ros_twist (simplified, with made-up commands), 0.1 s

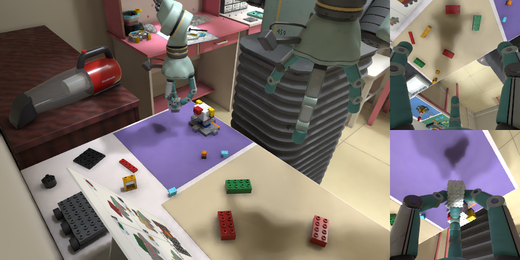R 460 -100 107, 0 3 -100, -92 -38 -2, 20, tips 0 -20 146, 18 11 146, -11 6 143. L 471 324 321, 0 0 -100, 0 -100 0, 142, tips 0 82 147, 71 -41 147, -71 -41 147. Base. Camera 860 542 577, -47 -64 -61, -82 57 2

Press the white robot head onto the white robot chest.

right_twist: {linear: {x: -0.028, y: -0.045, z: 0.057}, angular: {x: 0.04, y: -0.04, z: 1.47}}
right_gripper: {position: 0.005}
right_thumb: {thumb_x: 0.000, thumb_y: 0.000, thumb_z: 0.000}
right_index: {index_x: 0.011, index_y: -0.003, index_z: 0.009}
right_middle: {middle_x: -0.006, middle_y: 0.006, middle_z: 0.009}
left_twist: {linear: {x: 0.000, y: 0.000, z: 0.000}, angular: {x: 0.00, y: 0.00, z: 0.00}}
left_gripper: {position: 0.142}
left_thumb: {thumb_x: 0.000, thumb_y: 0.000, thumb_z: 0.000}
left_index: {index_x: 0.000, index_y: 0.000, index_z: 0.000}
left_middle: {middle_x: 0.000, middle_y: 0.000, middle_z: 0.000}
cmd_vel: {linear: {x: 0.000, y: 0.000}, angular: {z: 0.00}}
